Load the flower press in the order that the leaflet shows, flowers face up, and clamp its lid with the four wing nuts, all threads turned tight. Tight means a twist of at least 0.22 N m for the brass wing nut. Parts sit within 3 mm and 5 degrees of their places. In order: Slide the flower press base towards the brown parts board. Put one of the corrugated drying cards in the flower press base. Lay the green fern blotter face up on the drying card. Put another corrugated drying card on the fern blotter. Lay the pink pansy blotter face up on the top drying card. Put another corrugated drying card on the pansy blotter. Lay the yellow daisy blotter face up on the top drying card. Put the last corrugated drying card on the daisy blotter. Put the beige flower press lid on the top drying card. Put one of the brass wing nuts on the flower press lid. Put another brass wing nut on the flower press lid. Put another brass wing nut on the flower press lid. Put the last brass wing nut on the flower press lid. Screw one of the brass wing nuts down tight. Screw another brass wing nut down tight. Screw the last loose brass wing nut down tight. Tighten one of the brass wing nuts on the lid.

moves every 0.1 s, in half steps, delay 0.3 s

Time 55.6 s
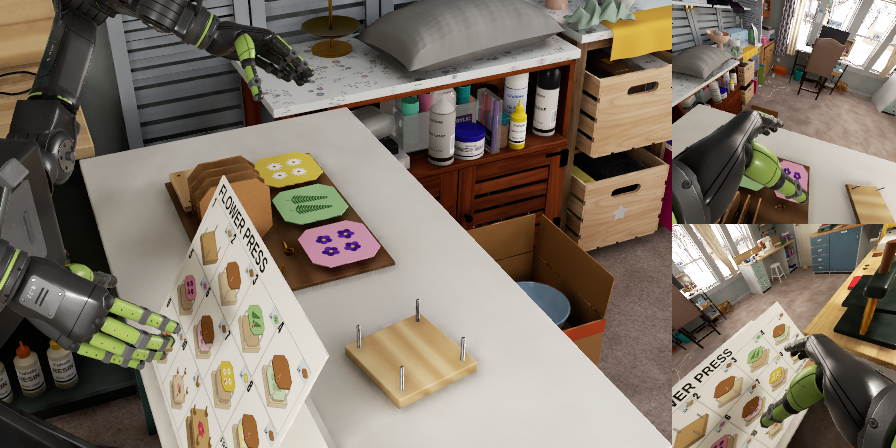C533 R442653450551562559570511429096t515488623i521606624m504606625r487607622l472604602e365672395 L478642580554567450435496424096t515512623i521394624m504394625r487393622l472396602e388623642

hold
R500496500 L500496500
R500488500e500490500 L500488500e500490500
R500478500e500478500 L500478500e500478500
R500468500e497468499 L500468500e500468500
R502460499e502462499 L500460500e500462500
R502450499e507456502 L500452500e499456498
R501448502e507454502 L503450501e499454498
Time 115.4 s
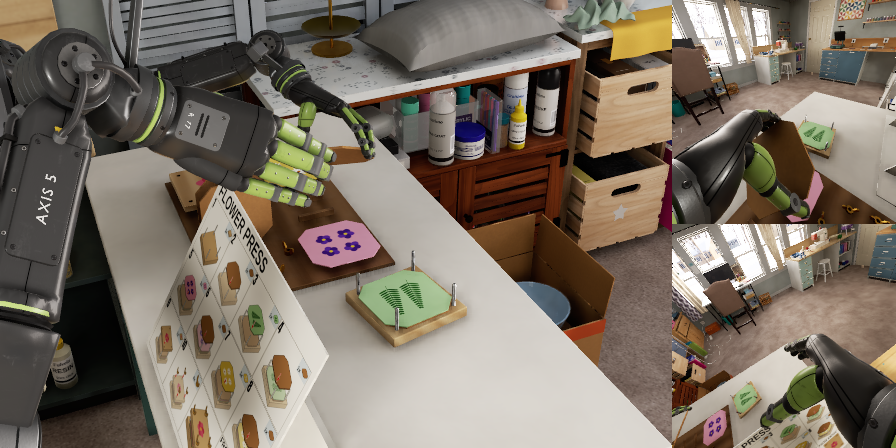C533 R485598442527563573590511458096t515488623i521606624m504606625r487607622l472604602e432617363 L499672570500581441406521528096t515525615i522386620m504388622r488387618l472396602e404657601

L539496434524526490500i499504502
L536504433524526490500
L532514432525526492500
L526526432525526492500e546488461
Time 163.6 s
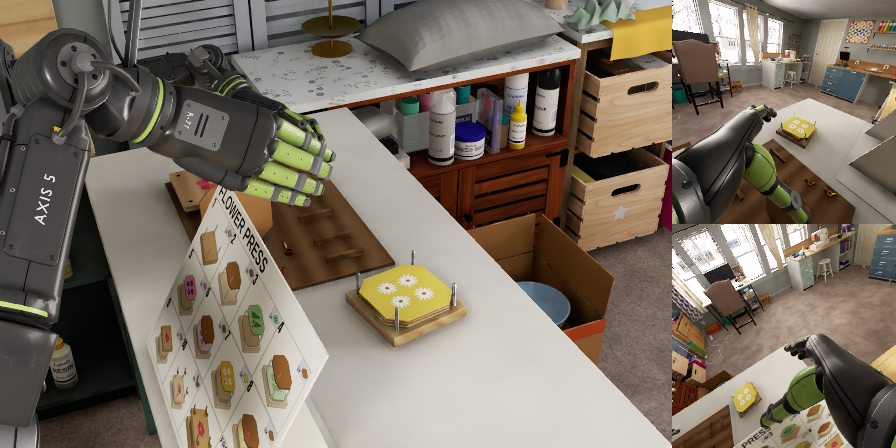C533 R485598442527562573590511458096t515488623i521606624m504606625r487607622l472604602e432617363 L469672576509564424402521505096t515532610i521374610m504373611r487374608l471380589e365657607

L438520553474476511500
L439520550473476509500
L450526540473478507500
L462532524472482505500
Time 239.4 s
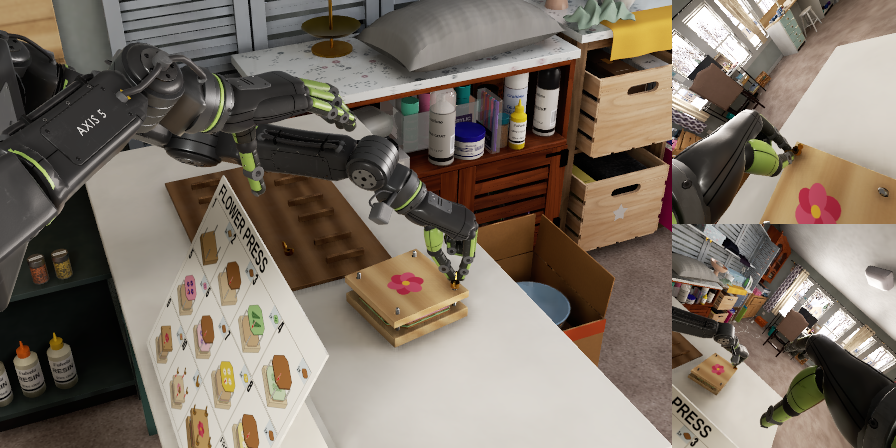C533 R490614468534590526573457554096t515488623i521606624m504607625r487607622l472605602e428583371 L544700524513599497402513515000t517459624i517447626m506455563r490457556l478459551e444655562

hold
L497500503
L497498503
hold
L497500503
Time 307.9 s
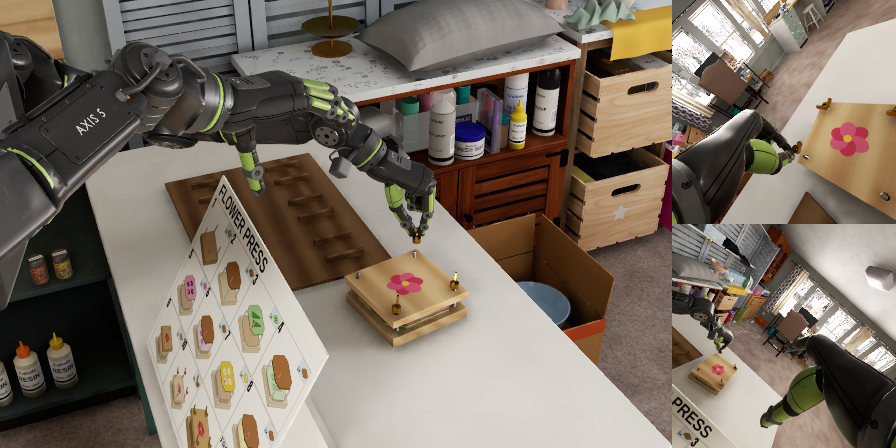C533 R490614468534590526573457554096t515488623i521606624m504607625r487607622l472605602e428583371 L531693548513599497402513515000t517458624i516445626m506455563r490457556l478459551e431658583

L497504499
L497510497504500501500
L495514497506500500500
L495514497506500500500
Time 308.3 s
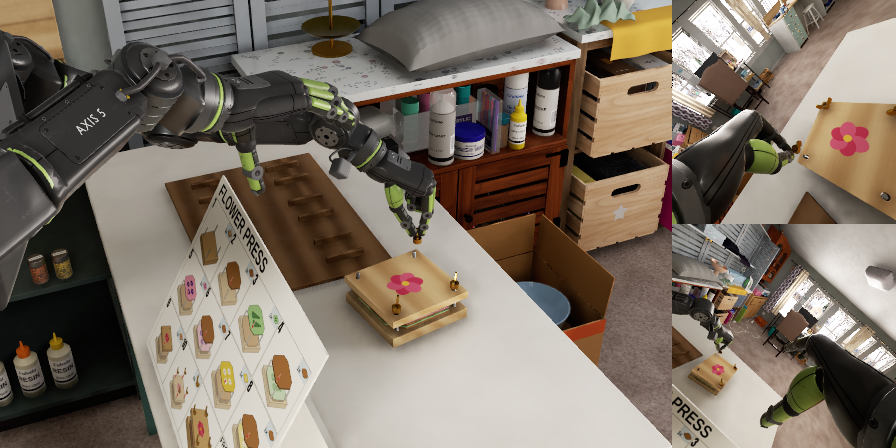C533 R490614468534590526573457554096t515488623i521606624m504607625r487607622l472605602e428583371 L531694547513599499402513515000t517458624i516445626m506455563r490457556l478459551e431658583

L495512497
L497506499
L498502501
L498500501
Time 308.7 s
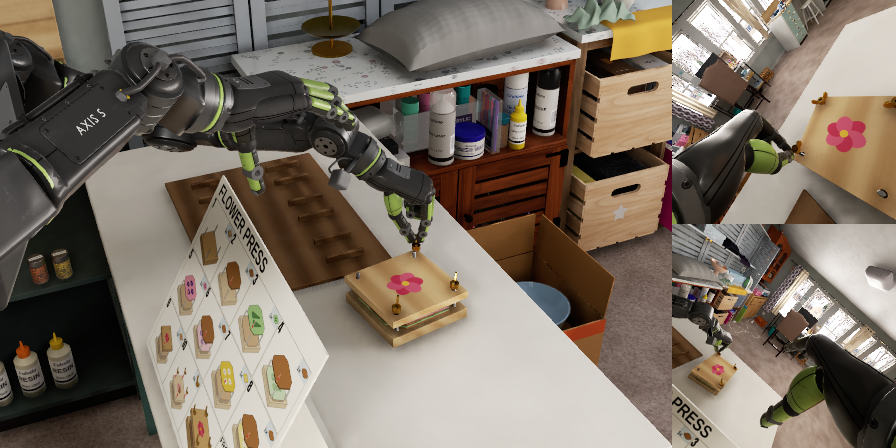C533 R490614468534590526573457554096t515488623i521606624m504607625r487607622l472605602e428583371 L530697547513599502402512516000t517458624i516445626m506455563r490457556l478459551e431659582

hold
hold
Lt501486494
hold
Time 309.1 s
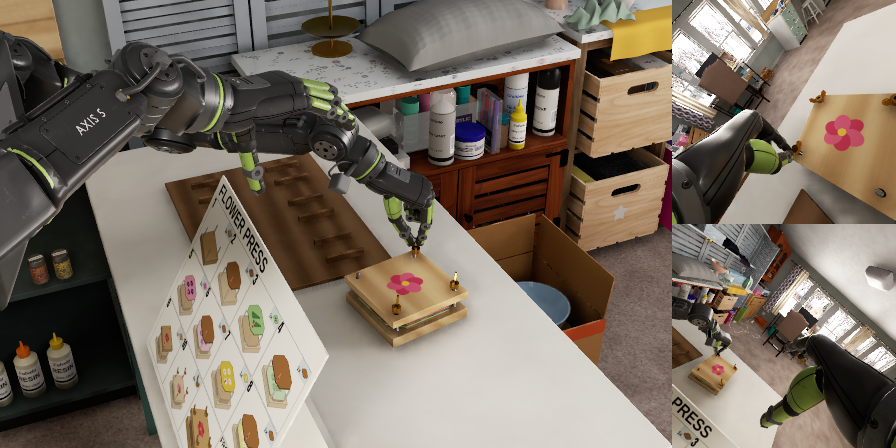C533 R490614468534590526573457554096t515488623i521606624m504607625r487607622l472605602e429583371 L530698547513599502402512516000t517458624i516445626m506455563r490457556l478459551e431659582

hold
L498498501
L499500503
L498502501
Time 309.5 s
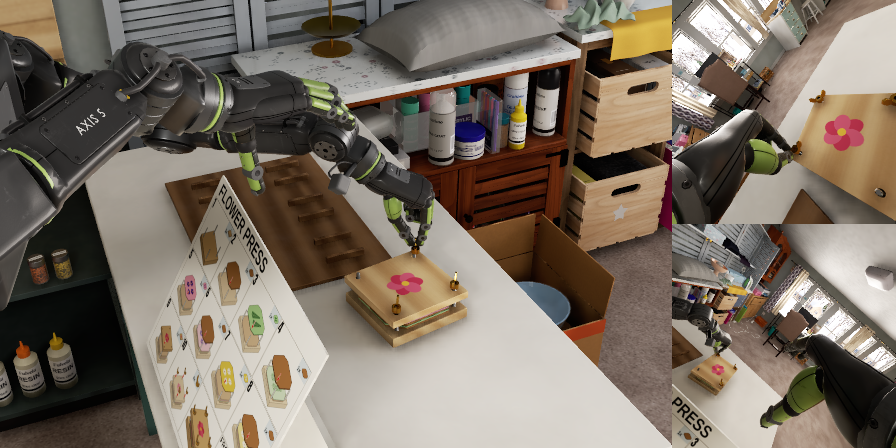C533 R490614468534590526573457554096t515488623i521606624m504607625r487607622l472605602e429583371 L530698547513599502402512516000t516458624i516445626m506455563r490457556l478459551e431659582

L498504501
L496504501i503515494
L494504500
L495504497
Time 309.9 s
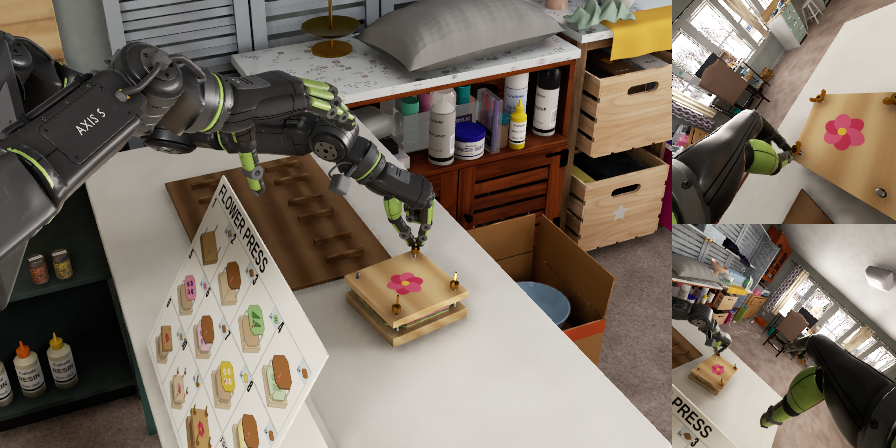C533 R489614468534590526573457554096t515488623i521606624m504607625r487607622l472605602e429583371 L531698547513599502402513516000t515457624i516445626m506455563r490457556l478459551e431659582

hold
L497504497
L499498498
L499500498
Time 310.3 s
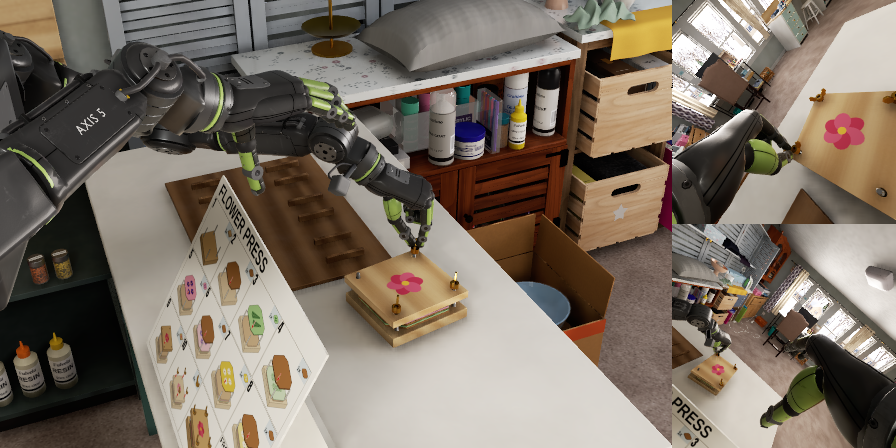C533 R490614468534590526573457554096t515488623i521606624m504607625r487607622l472605602e429583371 L530699547513599502402512516000t515457624i517445626m506455563r490457556l478459551e430660582

hold
L500500500
L500502500
hold
L498502501
L496502501
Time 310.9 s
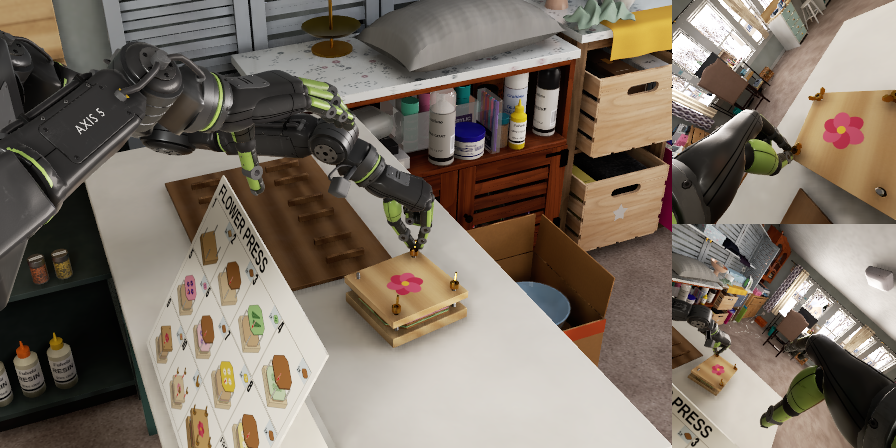C533 R489614468534590526573457554096t515488623i521606624m504607625r487607622l472605602e429583371 L531699547513599502402513516000t515458624i517446626m506455563r490457556l478459551e431660581

hold
Lt504486495
L496504499
hold
L497504499
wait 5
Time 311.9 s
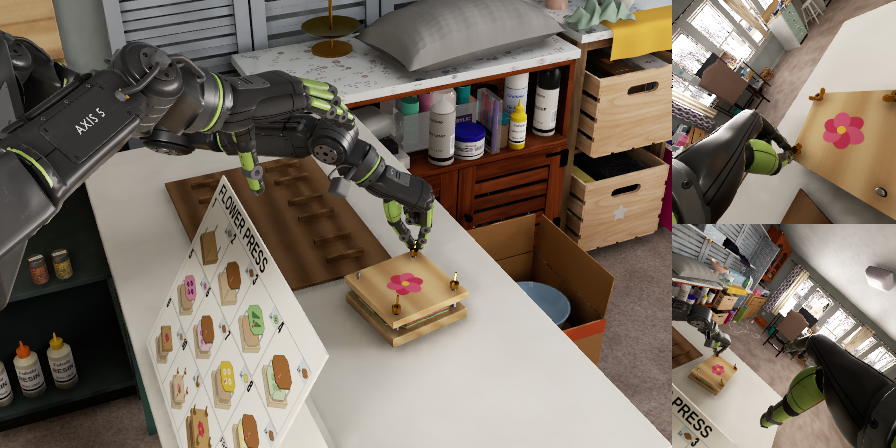C533 R489614468534590526573457554096t515488623i521606624m504607625r487607622l472605602e429583371 L531699547513599502402513516000t516458624i517446626m506455563r490457556l478459551e430660582

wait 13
Lt505486495
hold
hold
hold
hold
hold
hold
hold
hold
hold
hold
hold
L498498501500500500500
hold
hold
hold
L498498501
hold
hold
hold
Lt504488496i501513495
Lt502495498i500505498
Lt500501500i500499500
Lt500503500i501497500
Lt500504500i500495500
Lt500512500i499490500m500501504r500500503l500501502
Lt499510500i498492500r500501504l501502505
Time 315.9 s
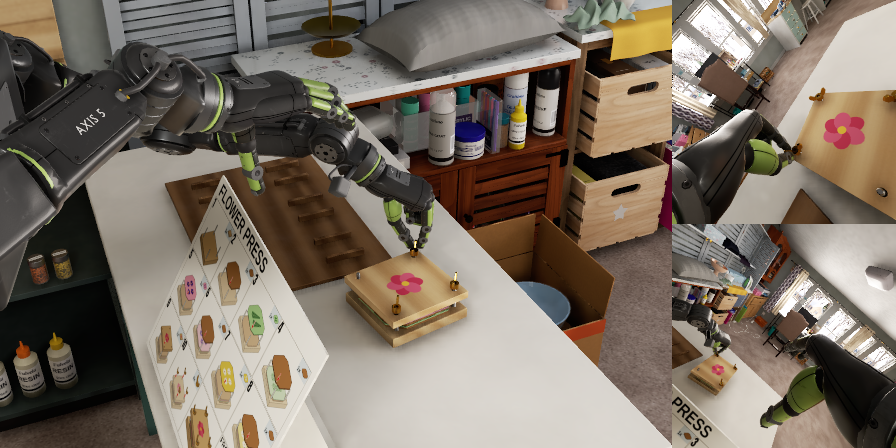C533 R490614468534590526573457554096t515488623i521606624m504607625r487607622l472605602e429583371 L531699547513599502402513516000t516461624i517443626m506455563r490457556l478459551e430660582

Lm500501508r500502507l500501504
Li499499500m500500505
Lm500499504r500499503l500500502
Lm500500502r500500502
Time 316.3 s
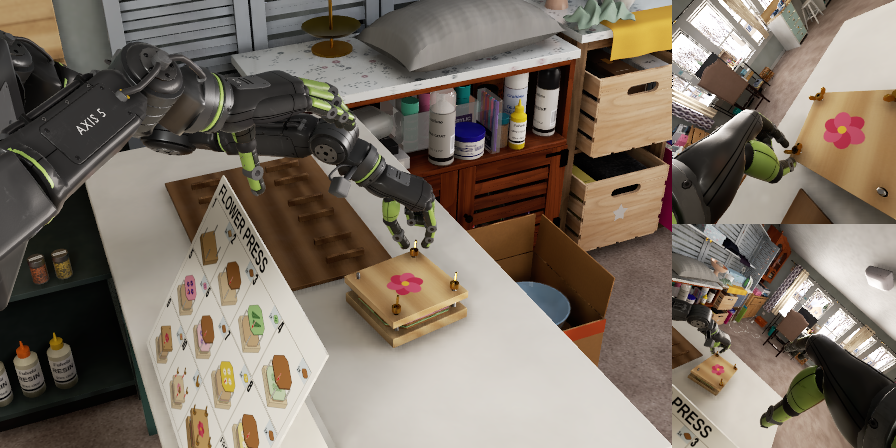C533 R490614468534590526573457554096t515488623i521606624m504607625r487607622l472605602e429583371 L531699547513599502402513516010t515471624i516435626m506456567r490459560l478460555e430660582

Lm500500502r500500502
Lm500500502l500500502
L497492499m500500502r500500502
L497486499m500500502r500501501
L498478501l501500501
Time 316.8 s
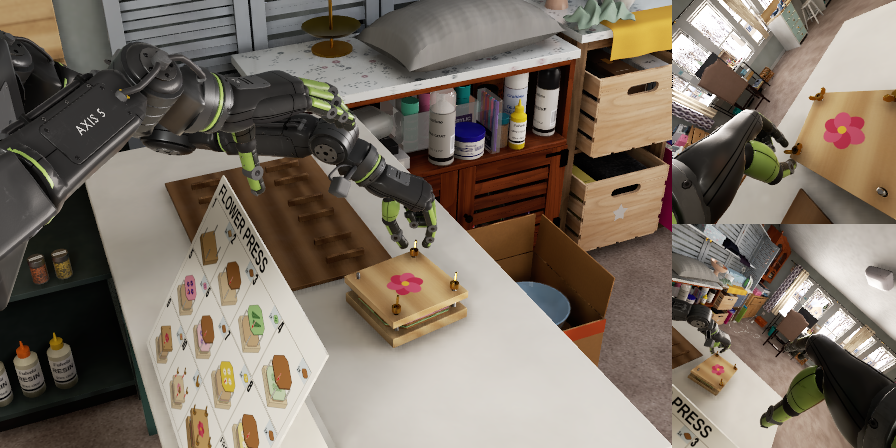C533 R490614468534590526573457554096t515488623i521606624m504607625r487607622l472605602e428583371 L531699547513599502402513516010t515471624i515435626m506456572r490459565l478460558e430660582

L498472501
L490476501500506500500l501501501
L478484503501516502500
L455490509499532503500
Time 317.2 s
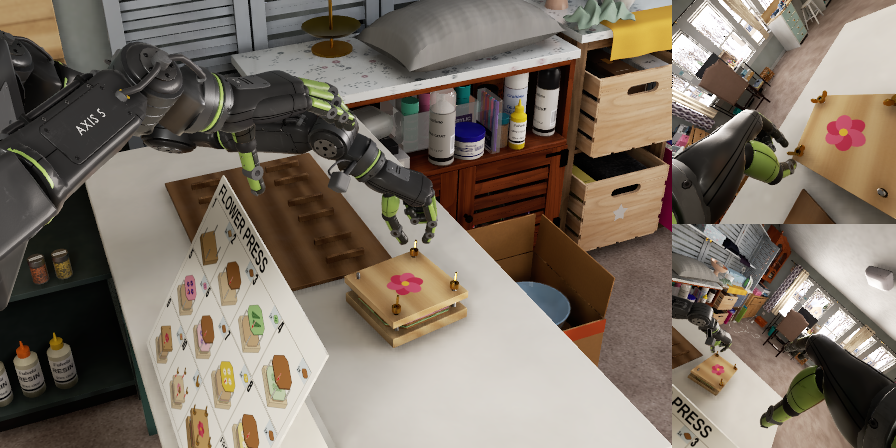C533 R490614468534590526573457554096t515488623i521606624m504607625r487607622l472605602e428583371 L531696547513599502402513516010t515471624i515435626m506456574r490460566l479460559e431659582

L432488512498548501500
L413488519497560503500
L401492521497570503500
L397494520497574503500
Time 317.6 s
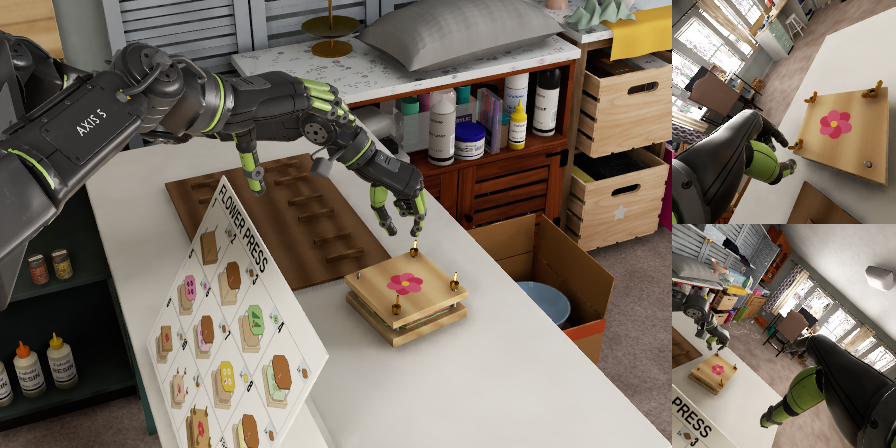C533 R490614468534590526573457554096t515488623i521606624m504607625r487607622l472605602e428583371 L522693549513599499408512537010t515471624i515435626m506456574r490460566l479461560e425657591

L398498518497576503500
L398496518497576505500
L398498518497576505500
L398498518497576505500
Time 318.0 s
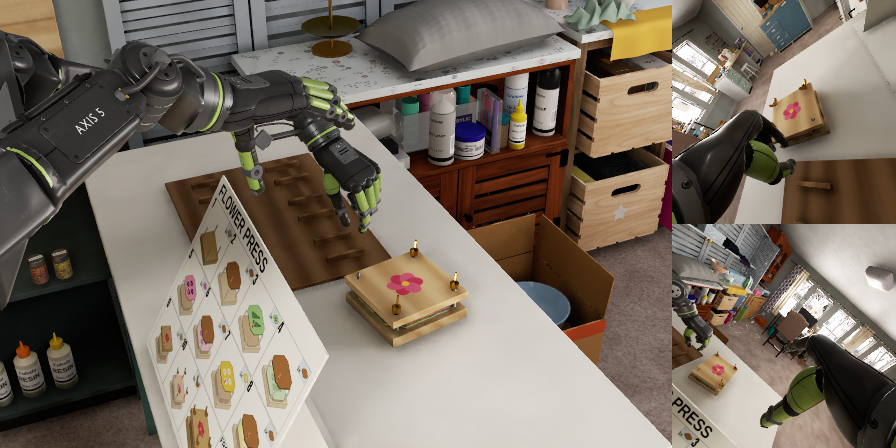C533 R489614468534590526573457554096t515488623i521606624m504607625r487607622l472605602e429583371 L501692553510599492440512579010t515471624i515435626m506456574r490460566l479461560e413653602

L396500516497578505500
L404504516499572504500
L414514514499564504500
L436534509499546504500
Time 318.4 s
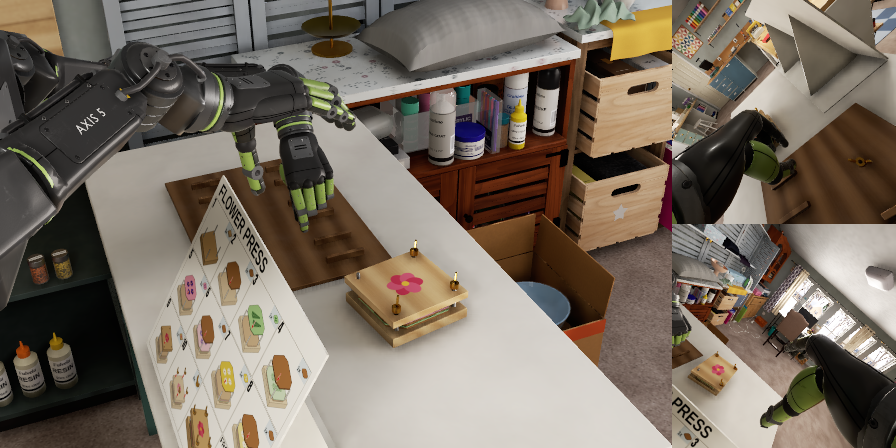C533 R490614468534590526573457554096t515488623i521606624m504607625r487607622l472605602e429583371 L479692556503599488491512599010t515471624i515435626m506456574r490460566l479461560e407651606

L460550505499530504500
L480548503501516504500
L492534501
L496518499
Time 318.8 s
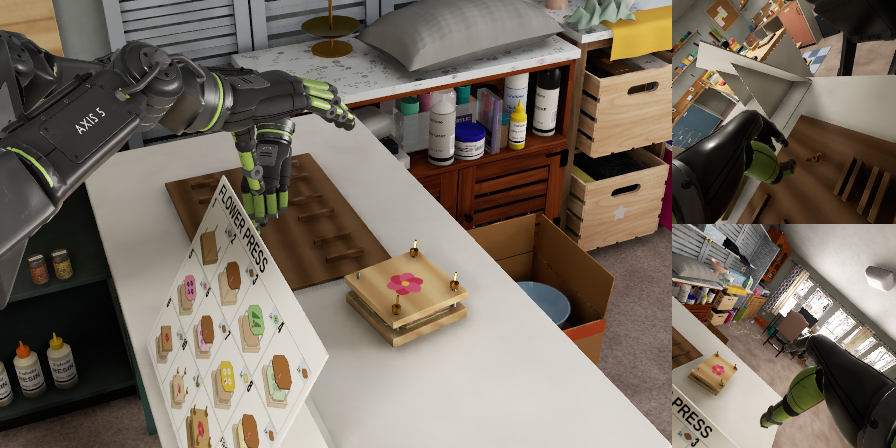C533 R489614468534590526573457554096t515488623i521606624m504607625r487607622l472605602e429583371 L465699559497599488526512596010t515471624i515435626m506456574r490460566l479461560e405652607

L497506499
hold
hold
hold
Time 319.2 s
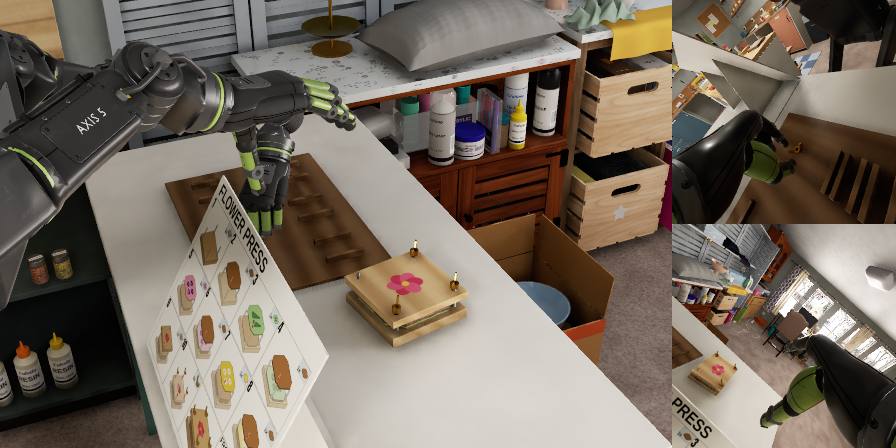C533 R490614468534590526573457554096t515488623i521606624m504607625r487607622l472605602e429583371 L464704559496599489528512595010t515471624i515435626m506456574r490460566l479461560e405654605

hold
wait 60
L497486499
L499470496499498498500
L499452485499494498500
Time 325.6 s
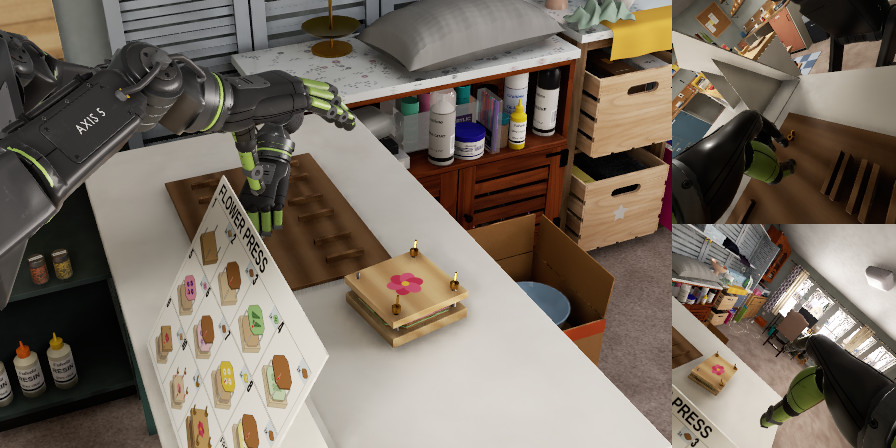C533 R490614468534590526573457554096t515488623i521606624m504607625r487607622l472605602e429583371 L464704559496599489528512595010t515471624i515435626m506456574r490460566l479461560e405654605

L497446472500490500500
L497462454500484500500
L497488446499482498500
L495522455499484498500
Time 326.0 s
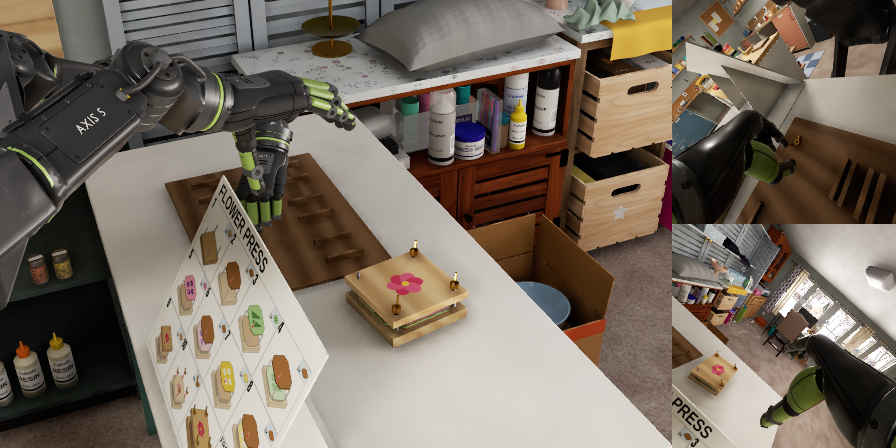C533 R489614468534590526573457554096t515488623i521606624m504607625r487607622l472605602e429583371 L464695556497599488524512596010t515471624i515435626m506456574r490460566l479461560e405652607

L496544470500490500500e494514494
L497546486500494500500
L499534496
L497518499
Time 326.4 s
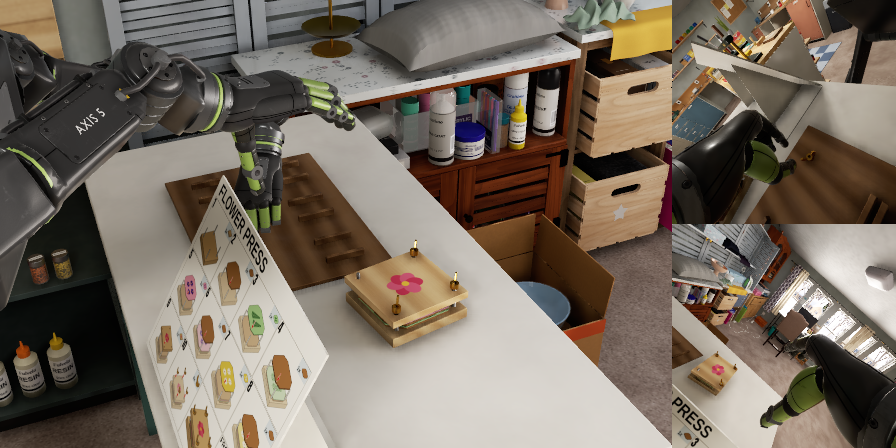C533 R489614468534590526573457554096t515488623i521606624m504607625r487607622l472605602e429583371 L464698547498599488513512598010t515471624i515435626m506456574r490460566l479461560e403654606

hold
hold
hold
hold
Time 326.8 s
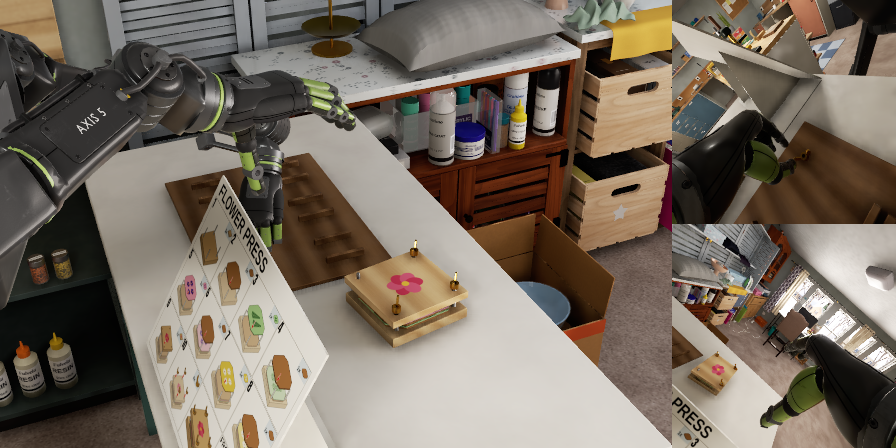C533 R489614468534590526573457554096t515488623i521606624m504607625r487607622l472605602e429583371 L464703546499599488512512599010t515471624i515435626m506456574r490460566l479461560e403655605

L498506501t500498500i500504500
L499516503t500496499i500506498
L498526501t501487497i502514496m500500498r500499498l500500498
L498530501t500497499i500504499m499500500r500499500l500500499
L499524498t500492498i501508498m500500498r500500498l500499498
L500512500t499506502i499493502m500500501r500500501l500500501
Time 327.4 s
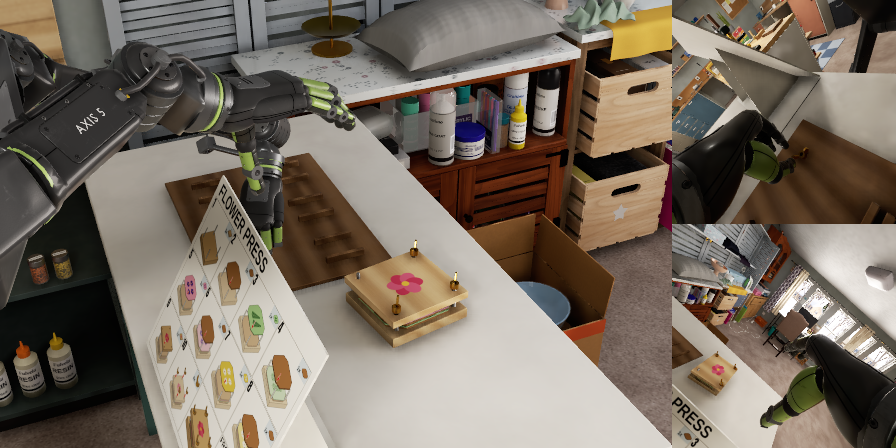C533 R490614468534590526573457554096t515488623i521606624m504607625r487607622l472605602e429583371 L464707546499599488512512599002t515466623i516442624m506456574r490460565l479461559e403656605

L498504501
Li499492502
Li499497501
hold
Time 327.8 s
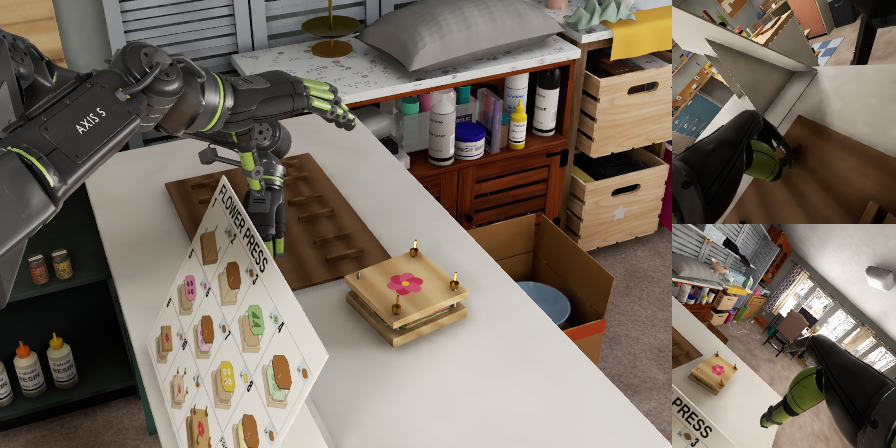C533 R490614468534590526573457554096t515488623i521606624m504607625r487607622l472605602e429583371 L464710546499599488512512599002t515466624i516441625m506456574r490460565l479461559e403658604

hold
L497498499t501494500i501505500
Li501506500
Lt500494500i501506500
Lt500495500i501506500
L499498498t500496500i501506500
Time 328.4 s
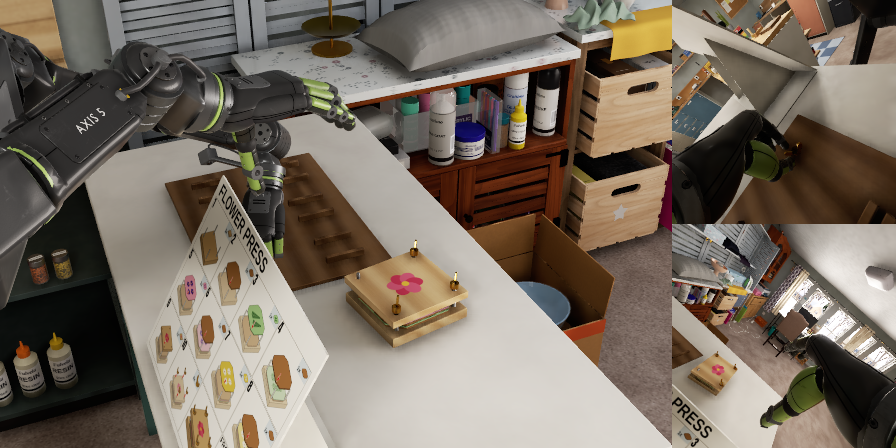C533 R490614468534590526573457554096t515488623i521606624m504607625r487607622l472605602e429583371 L464711546499599488512512599000t515463624i516443626m506456574r490459566l479461559e402658604

Lt500495500i500505499
Lt500495498i500506498
Lt501489496i501509496m500500497r500500497l500499498
Lt502484493i502513494l501500497
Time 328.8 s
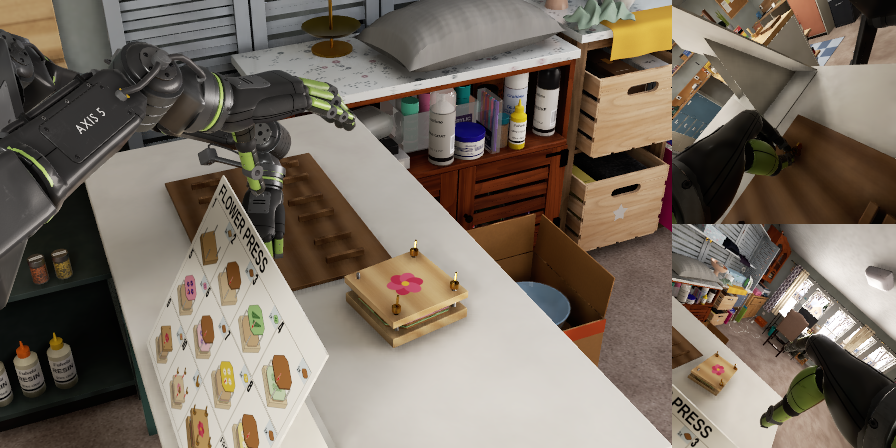C533 R489614468534590526573457554096t515488623i521606624m504607625r487607622l472605602e429583371 L464711546499599488512512599000t515461625i517447626m506456574r490459566l479461559e403658604

Lt502483493i502511495m500500497r500500497l501500497
L498500501498500501500t502484494m500500497r500500497l501499498
L497490499m500500497l501500498
L499478498500498500500m500500497r500500497l500500498
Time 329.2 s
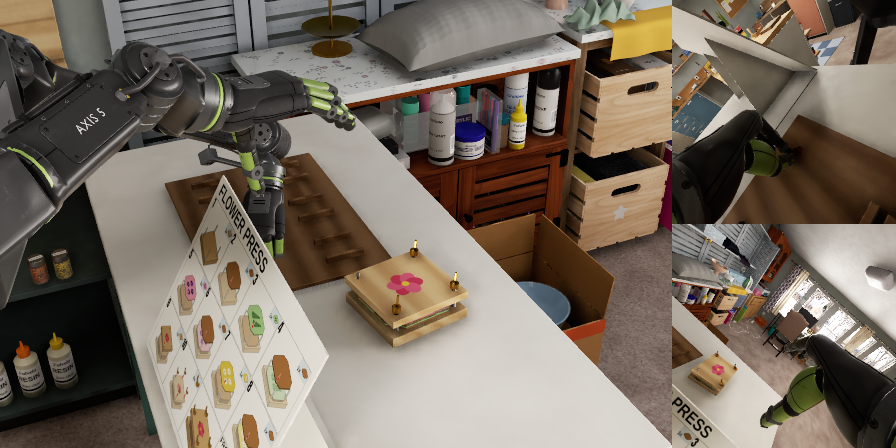C533 R490614468534590526573457554096t515488623i521606624m504607625r487607622l472605602e429583371 L464711546499599488512512599000t515462625i517449625m506456571r490460563l479461557e403658604

L504456499500494500500
L508436497500492500500i503513495m500500497r500500497l500500498
L517428494500484500500
L527434491500474500500m500500497r499499498l500499498
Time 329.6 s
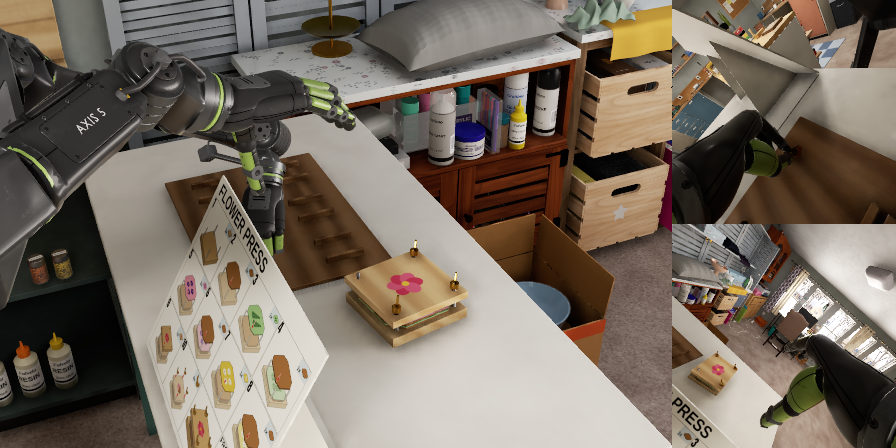C533 R490614468534590526573457554096t515488623i521606624m504607625r487607622l472605602e429583371 L464706546498599487510513599000t514460624i516447625m506456568r491460560l479460554e403657605

L539452489500460500500
L548472486500450500500t503487495i500514494m500499498r500499499
L556486483499442498500
L559492480499438498500t504487495m500499499r500499499l500499499
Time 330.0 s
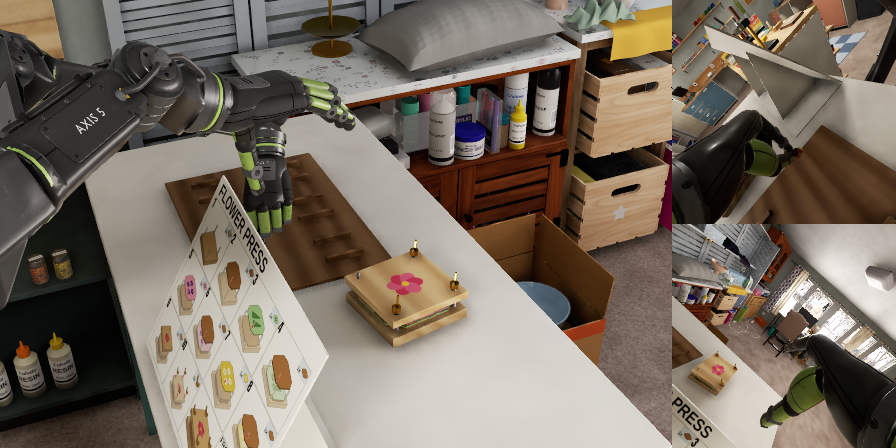C533 R489614468534590526573457554096t515488623i521606624m504607625r487607622l472605602e429583371 L470693545501599488491512599000t515459624i519447626m506456564r490459557l479460552e404653606

L559498480499438498500
L559498480501438497500
L559498480501438497500
L561498479501438497500
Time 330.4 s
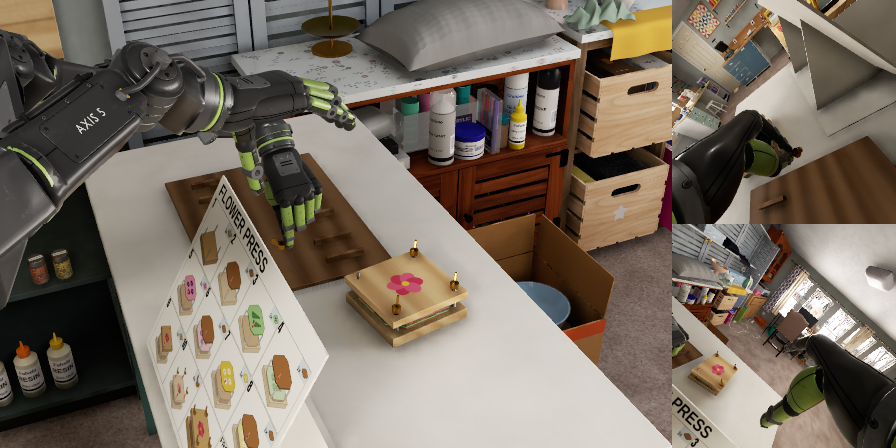C533 R490614468534590526573457554096t515488623i521606624m504607625r487607622l472605602e429583371 L485692541506599489444512582000t515459624i518447626m506455563r490458556l478459551e405654605

L561500479501438497500
L561500479501438497500
L555502481501442497500
L545504485502450499500e540524449
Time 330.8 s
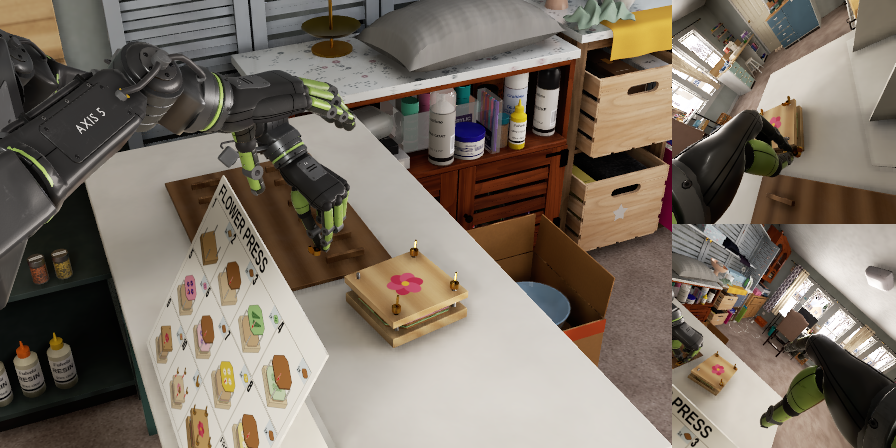C533 R490614468534590526573457554096t515488623i521606624m504607625r487607622l472605602e429583371 L497692537510599493416512553000t515459624i518447626m506455563r490458556l478459551e412659599

L533508491502464499500
L518508496501480497500
L506506498502490499500
hold
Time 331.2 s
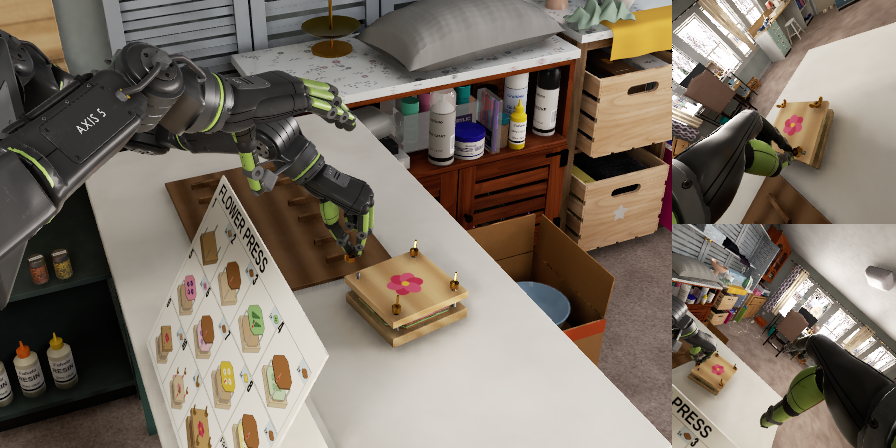C533 R490614468534590526573457554096t515488623i521606624m504607625r487607622l472605602e429583371 L507693534511599496403512520000t515459624i518447626m506455563r490458556l478459551e419665588

Lt505487495r500499499
hold
hold
hold
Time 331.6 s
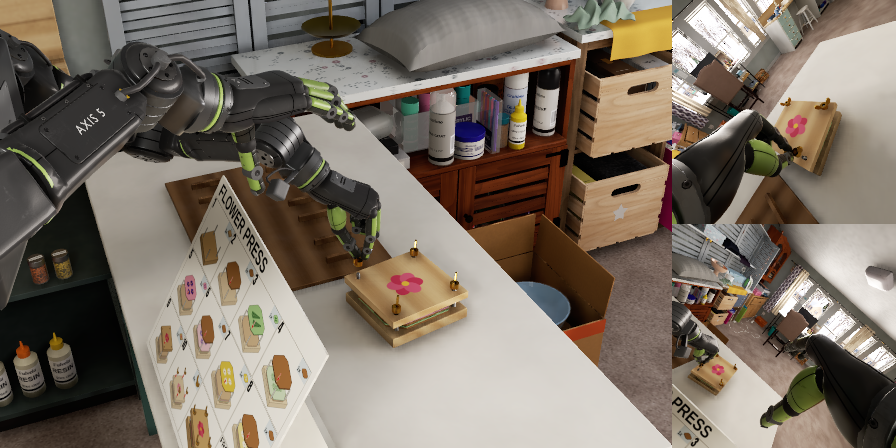C533 R489614468534590526573457554096t515488623i521606624m504607625r487607622l472605602e429583371 L508694534512599498402512516000t515459624i518447626m506455563r490458556l478459551e420666587

hold
hold
hold
hold
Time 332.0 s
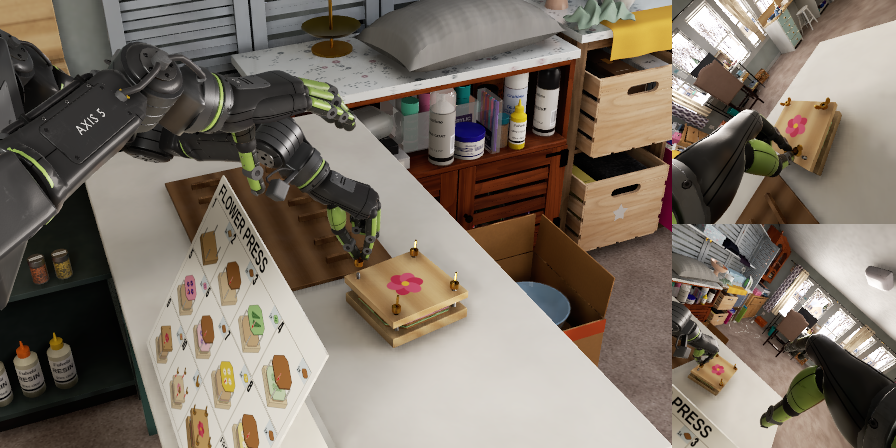C533 R490614468534590526573457554096t515488623i521606624m504607625r487607622l472605602e429583371 L508694534512599498402512516000t516460624i518447626m506455563r490457556l478458551e420666587

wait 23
Lt505487495
hold
hold
hold
hold
hold
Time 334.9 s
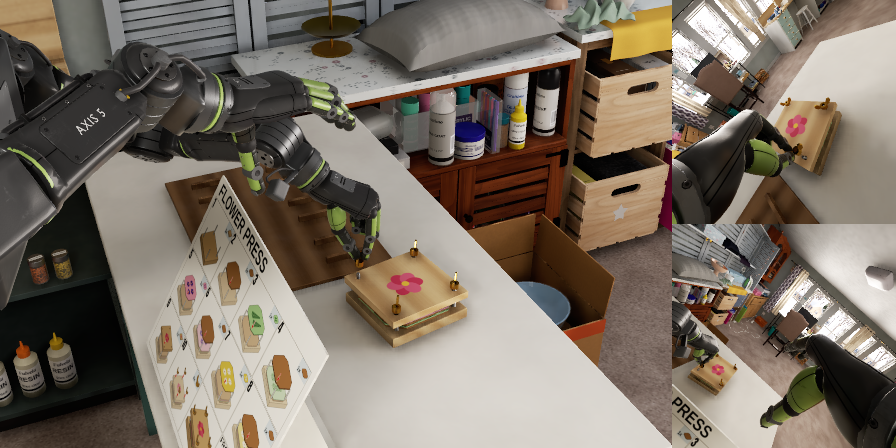C533 R490614468534590526573457554096t515488623i521606624m504607625r487607622l472605602e429583371 L508694534512599498402512516000t517460624i518447626m506455563r490457556l478458551e420666587

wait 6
L498498501499500498500
L497500499503500497500
L496504499507500496500
L493508498510500492500
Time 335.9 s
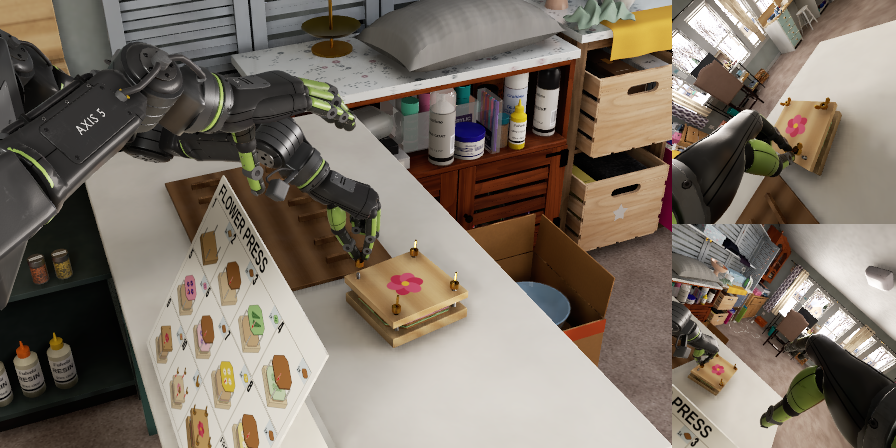C533 R490614468534590526573457554096t515488623i521606624m504607625r487607622l472605602e429583371 L508694534512599498402513516000t518460624i518447626m506455563r490457556l478458551e420666587

L493512498511500490500
L494512500509500490500
L496508499506500494500
L496506499
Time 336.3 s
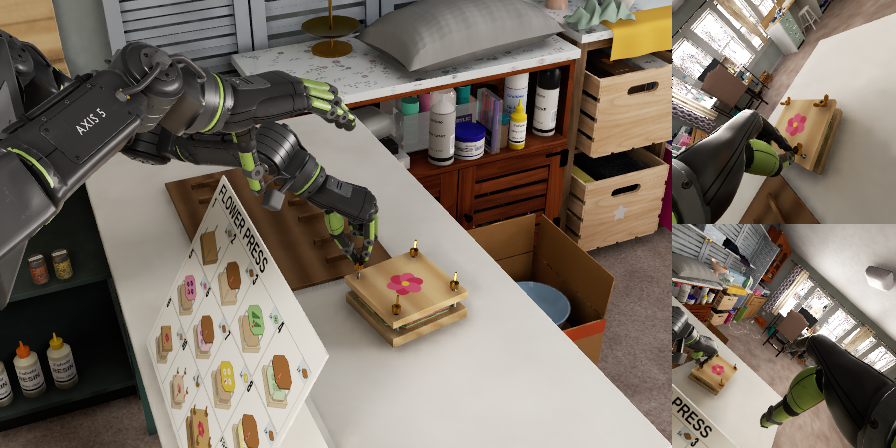C533 R490614468534590526573457554096t515488623i521606624m504607625r487607622l472605602e429583371 L508696534518598505403517517000t518460624i518447626m506455563r490457556l478458551e419667586

L498502501502502499500
L498500501
L498498501500500500500
L498498501
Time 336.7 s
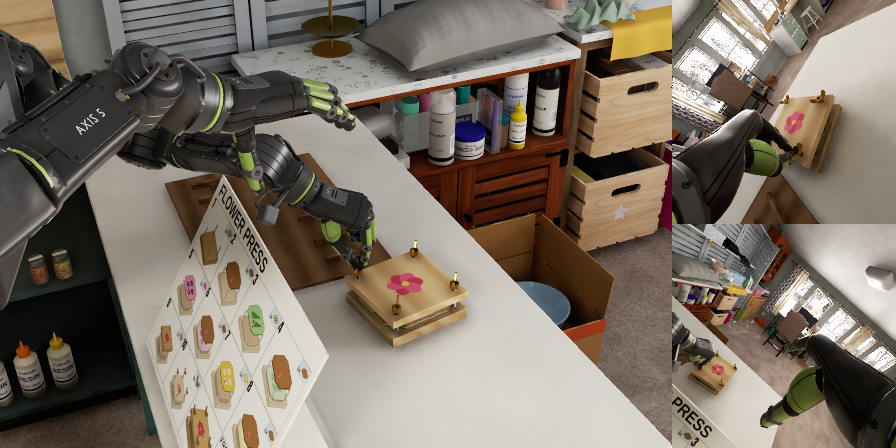C533 R490614468534590526573457554096t515488623i521606624m504607625r487607622l472605602e429583371 L507698534520598507403518517000t518460624i518447626m506455563r490457556l478458551e418668586

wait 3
L500500500t503487495
L500502500
L498502501
L496504501
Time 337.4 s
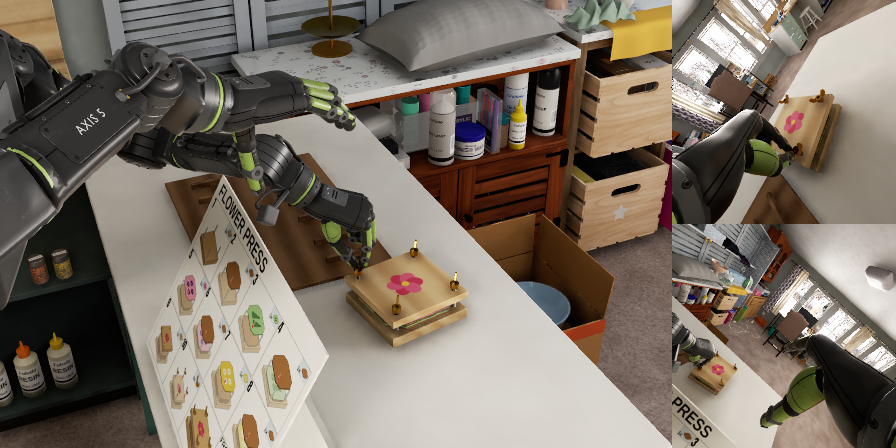C533 R490614468534590526573457554096t515488623i521606624m504607625r487607622l472605602e429583371 L508698534520598507403518517000t517460624i518447626m506455563r490457556l478458551e418668586

hold
L496502499
hold
L497504499
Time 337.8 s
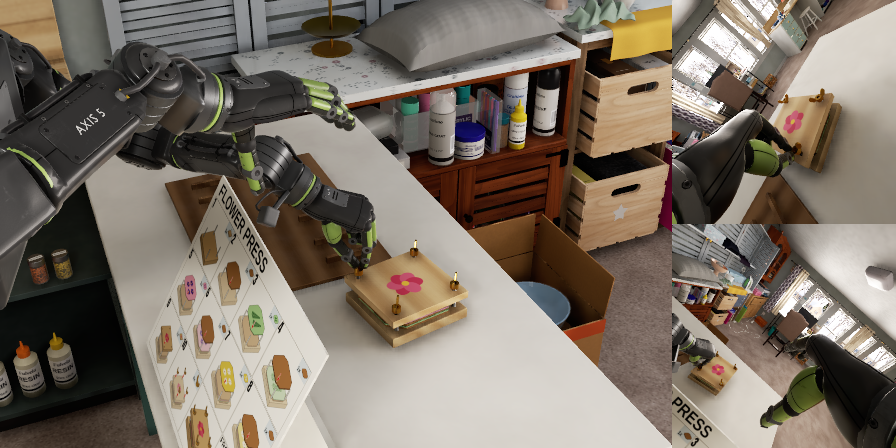C533 R489614468534590526573457554096t515488623i521606624m504607625r487607622l472605602e429583371 L508698534520598507403518517000t517460624i518447626m506455563r490457556l478458551e418668586

hold
hold
L499502498
hold
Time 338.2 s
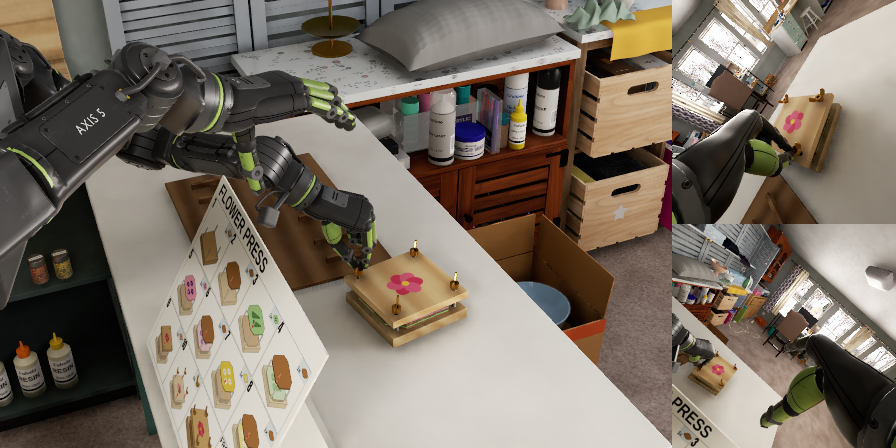C533 R489614468534590526573457554096t515488623i521606624m504607625r487607622l472605602e429583371 L508698534520598507403518517000t517460624i518447626m506455563r490457556l478458551e418668586

L498504501
hold
hold
L496502501
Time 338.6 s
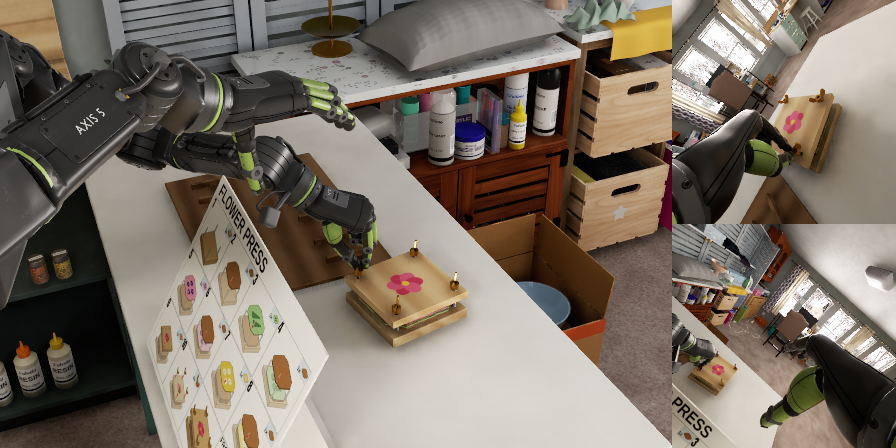C533 R489614468534590526573457554096t515488623i521606624m504607625r487607622l472605602e429583371 L508698534520598507403518517000t517460624i518447626m506455563r490457556l478458551e418668586

hold
L496504499
hold
hold
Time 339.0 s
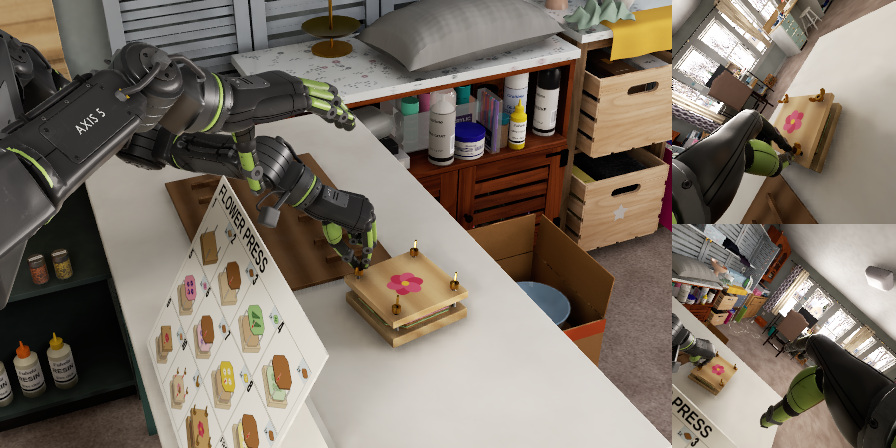C533 R490614468534590526573457554096t515488623i521606624m504607625r487607622l472605602e429583371 L508698534520598507403518517000t517460624i518447626m506455563r490457556l478458551e418668586

hold
hold
hold
hold
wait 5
